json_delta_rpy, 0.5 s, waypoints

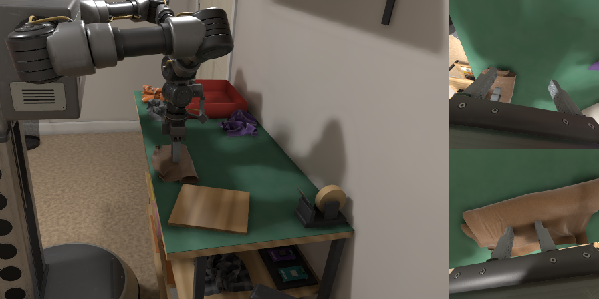R 403 -33 30, 0 0 -100, -2 -100 0, 40. L 473 144 86, -1 -38 -93, 100 -2 0, 96. Base. Camera 212 -1134 608, 28 85 -44, 96 -27 8

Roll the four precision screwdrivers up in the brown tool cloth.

{"right": {"position": {"x": 6.8, "y": -0.8, "z": -0.6}}, "left": {"position": {"x": -0.5, "y": -0.8, "z": 0.1}, "rotation": {"roll": 0.1, "pitch": -0.1, "yaw": -0.2}}}
